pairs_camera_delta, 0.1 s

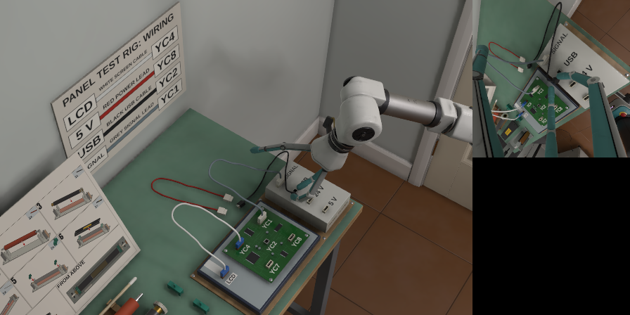R 138 73 1678, -42 52 74, 78 62 1, 102, tips 0 -132 182, 17 10 200, -17 10 199. Base. Camera 1437, 0 -63 -78

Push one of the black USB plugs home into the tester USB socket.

position x=-4 y=+4 z=+7 rotation rx=+0.1 ry=+0.0 rz=+0.0 grip=-1 thumb thumb_x=+0 thumb_y=+1 thumb_z=+0 index index_x=+0 index_y=+0 index_z=+0 middle middle_x=+0 middle_y=+0 middle_z=+0 | base forward=+0 left=+0 turn_left=+0.0
